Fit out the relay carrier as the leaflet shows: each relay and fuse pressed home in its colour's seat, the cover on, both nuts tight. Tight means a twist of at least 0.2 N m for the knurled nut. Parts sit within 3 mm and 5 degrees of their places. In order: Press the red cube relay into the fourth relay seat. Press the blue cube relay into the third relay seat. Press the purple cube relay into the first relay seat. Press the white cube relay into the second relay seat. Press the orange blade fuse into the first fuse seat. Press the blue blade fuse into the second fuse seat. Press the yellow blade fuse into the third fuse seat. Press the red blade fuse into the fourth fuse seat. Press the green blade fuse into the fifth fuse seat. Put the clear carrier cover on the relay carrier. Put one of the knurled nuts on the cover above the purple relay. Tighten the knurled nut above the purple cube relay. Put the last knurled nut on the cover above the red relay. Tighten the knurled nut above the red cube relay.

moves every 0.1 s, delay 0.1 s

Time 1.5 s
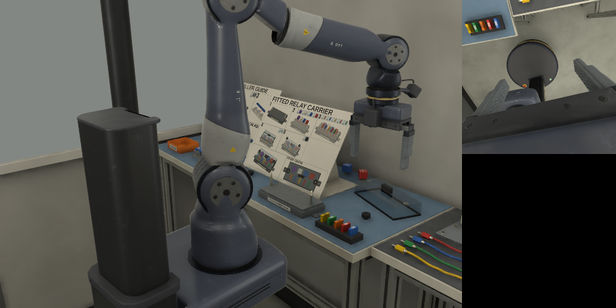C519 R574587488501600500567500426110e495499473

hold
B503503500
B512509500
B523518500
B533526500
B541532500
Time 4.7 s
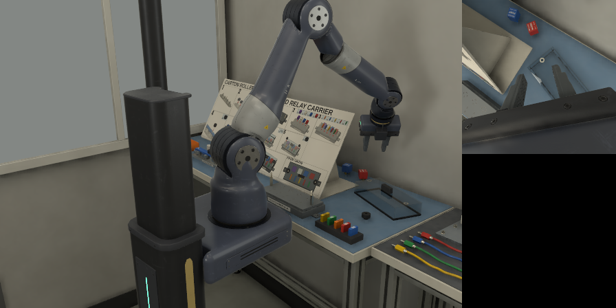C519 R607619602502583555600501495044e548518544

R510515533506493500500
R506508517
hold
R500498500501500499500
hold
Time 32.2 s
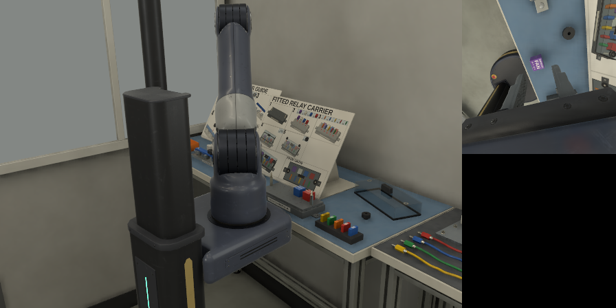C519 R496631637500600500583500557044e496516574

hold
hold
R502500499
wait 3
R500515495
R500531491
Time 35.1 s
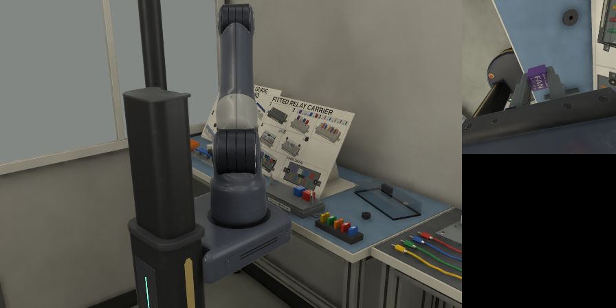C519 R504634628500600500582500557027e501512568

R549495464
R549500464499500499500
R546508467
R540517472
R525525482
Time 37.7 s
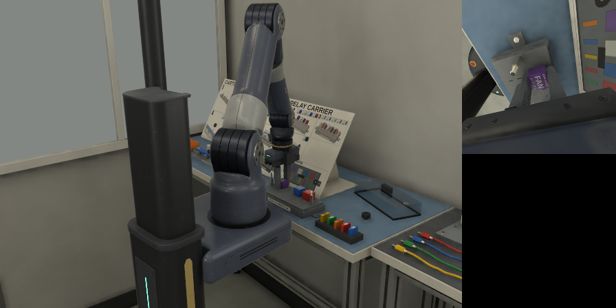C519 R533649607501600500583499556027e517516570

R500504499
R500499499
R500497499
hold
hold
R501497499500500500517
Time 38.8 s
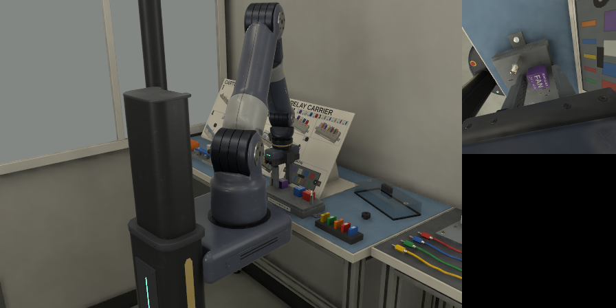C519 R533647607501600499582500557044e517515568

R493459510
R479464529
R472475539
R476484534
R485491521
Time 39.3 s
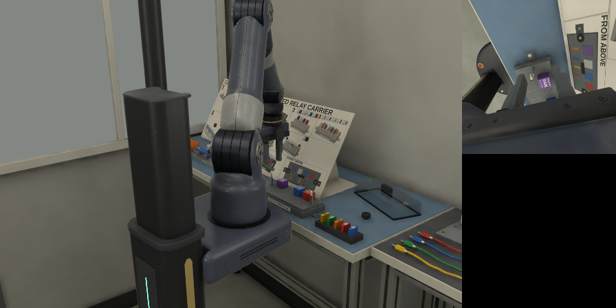C519 R524630621501600499582499557044e508511564

R494496508
R499499501
hold
hold
B500503500
B498512500
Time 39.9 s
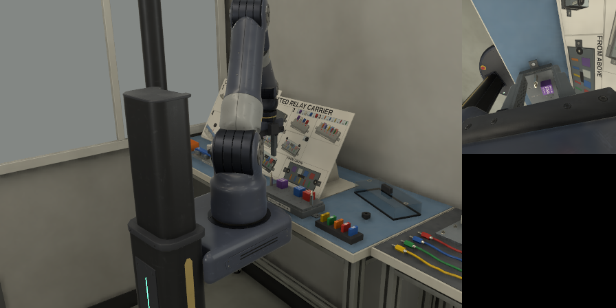C519 R522629623501600499583500557044e507511565

B496526500
B494538500
B493549500
B493555500
B492559499
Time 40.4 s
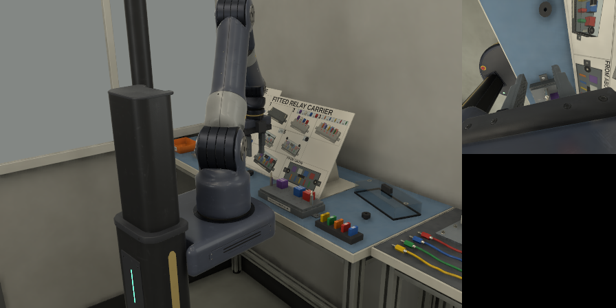C519 R510629633501600499582500557044e495511575

B491561499
B491559500
B493553500
B494544500
B495533500
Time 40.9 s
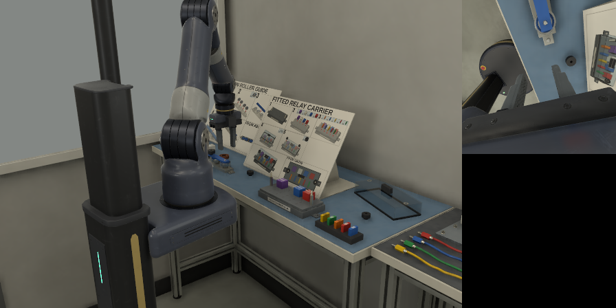C519 R485630654501600499583500556044e471511596

B497521500
hold
hold
hold
hold
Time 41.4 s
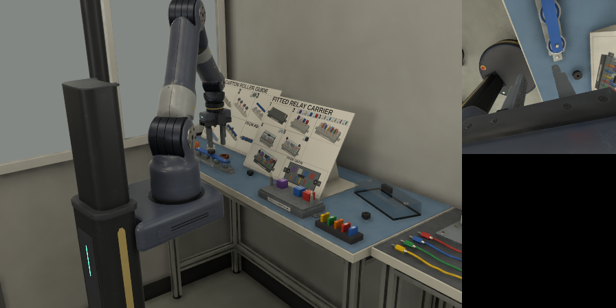C519 R478629660501600499583500556044e463511602

R499500503500501500500
R498500517500508500500
R495500532500516500500
R493500539500525500500
R493501541501532500500
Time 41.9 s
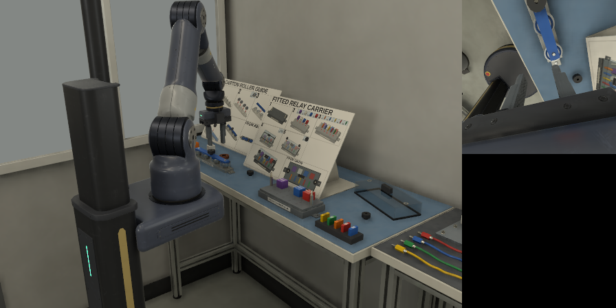C519 R476630670501600499591500542044e463516610

R494501541501536500500
R494500540501536500500
R493500541501537499500
R493501541501536499500
R494501541501536500500
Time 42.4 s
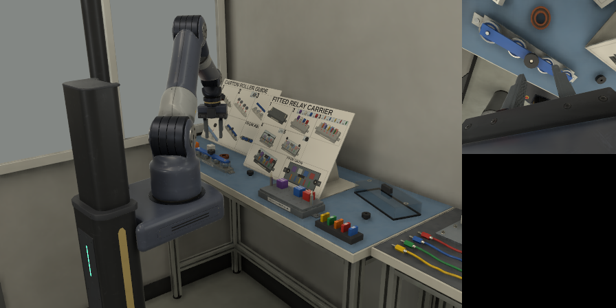C519 R473630693501600499597499476044e462528624

R494500541501537500500
R493500541501536500500
R493501541501534499500
R495501535501523500500
R496500528501513500500
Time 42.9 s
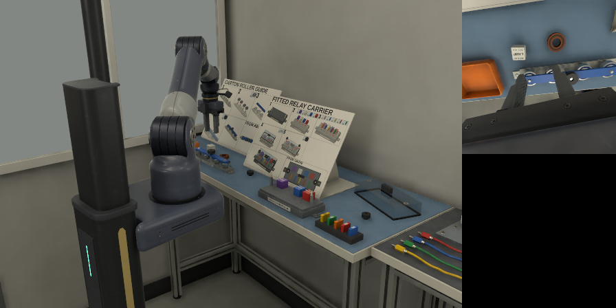C519 R470631716500600499563499422044e461546637

R497499515
R498499504
hold
hold
R501499499
hold
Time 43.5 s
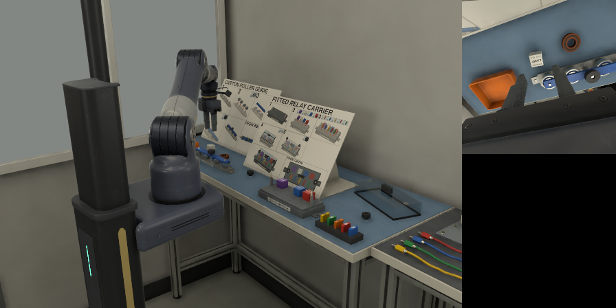C519 R469631721500600500557500418044e461551640

R500501499500492500492
R499505499500476500500
R498508500500465500500
R499508500500462501500
R499507500500461501500
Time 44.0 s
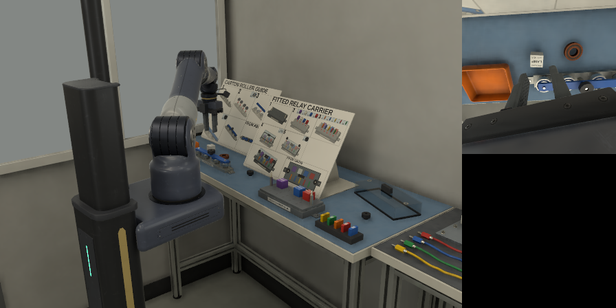C519 R469634722500600500579500439036e461553640

R499507500500460500500
R499507500500460500500
R499506500500461501500
R499507500500461501500
R499508500501463500500
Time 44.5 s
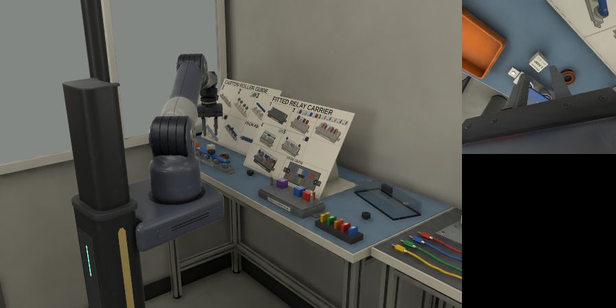C519 R468638723500600500599500516036e461556642

R499507499501472500500
R500502499500487500500
R500500499
R500499499500500500500
hold
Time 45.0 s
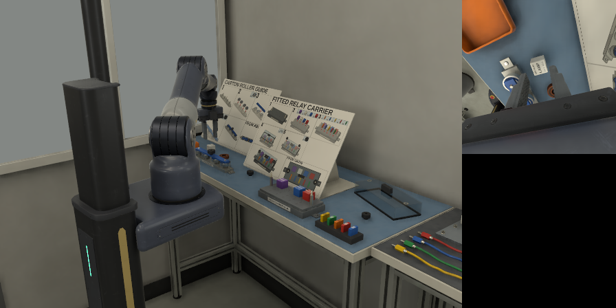C519 R468641723500600500588500547036e461557642

R500506498
R501520497
R501529497
R501528498
R500517499
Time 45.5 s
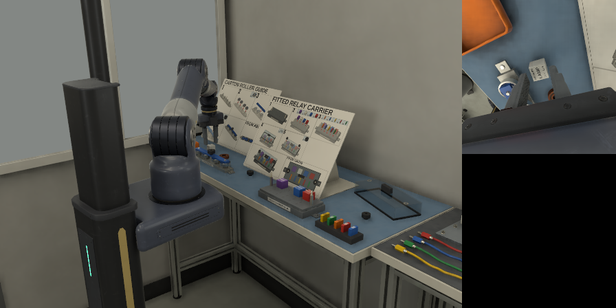C519 R468650722500600500588500547036e461562644

R500507499
hold
hold
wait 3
R499498498
hold
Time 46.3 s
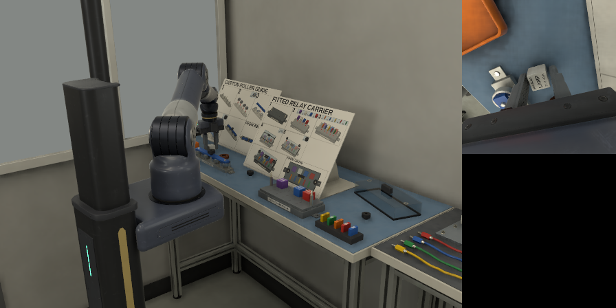C519 R468654723500600500588500547036e461563644

hold
hold
R500499499500499500464
hold
hold
hold
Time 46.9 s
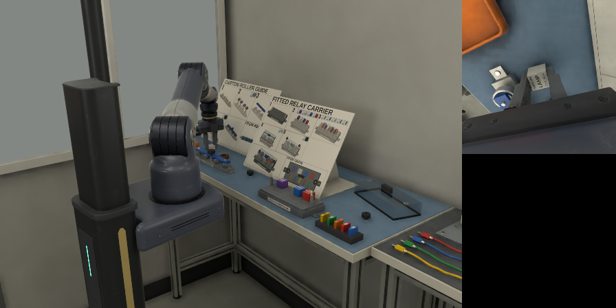C519 R468653722500600500588500548027e461563644

R501488498500501500500
R502469496500503500500
R507455487501509500500
R514453474500517500500
R521464463500525500500
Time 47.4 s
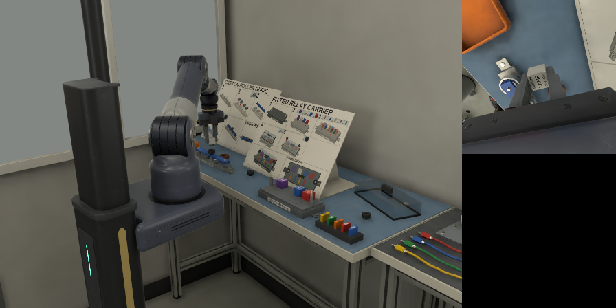C519 R469642720500600500591500542027e461553641

R527477453500533500500
R530490448499538500500
R530496447499539500500
R530498447499539500500
R531498446500539500500
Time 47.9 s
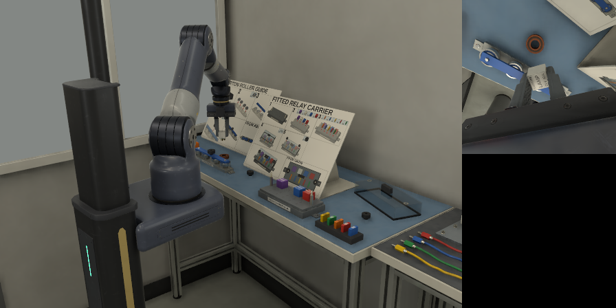C519 R485632693500600500597500474027e469526621

R531499446500539499500
R530499447499539499500
R530499448499539500500
R530499448500539500500
R530499448500539500500
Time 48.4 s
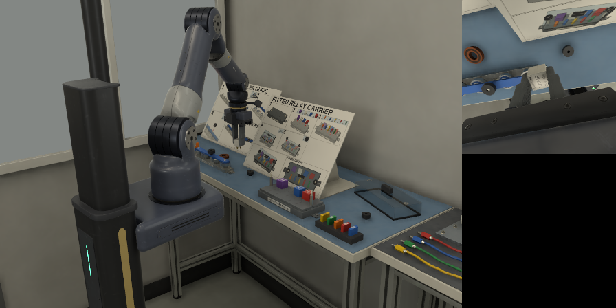C519 R502631664500600501553501415027e476515604

R531499446499539500500
R531499447499539499500
R531499447499539499500
R531499447500539499500
R531500447500539500500
